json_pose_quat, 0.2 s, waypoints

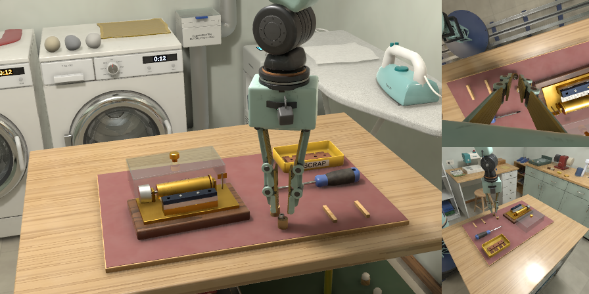R 452 -403 75, 0 0 -100, 92 -39 0, 20. Camera 755 580 652, -17 -90 -41, -98 20 -3
{"arm": {"position": [0.452, -0.403, 0.075], "rotation": [0.001, -0.833, -0.554, -0.001], "gripper": 0.020}}

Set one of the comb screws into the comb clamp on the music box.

{"arm": {"position": [0.453, -0.405, 0.059], "rotation": [0.001, -0.828, -0.561, -0.001]}}
